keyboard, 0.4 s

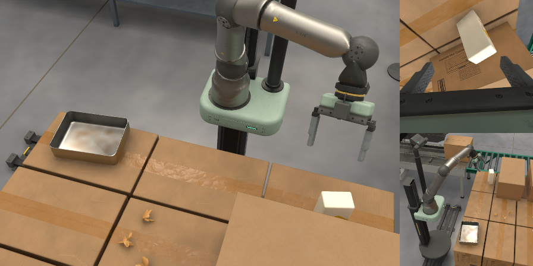R 324 746 590, -15 82 -55, 81 -22 -54, 110. Camera 2023, 0 76 65, 100 0 0

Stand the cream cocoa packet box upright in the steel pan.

> d3 f24 s53 k2 q23 j10
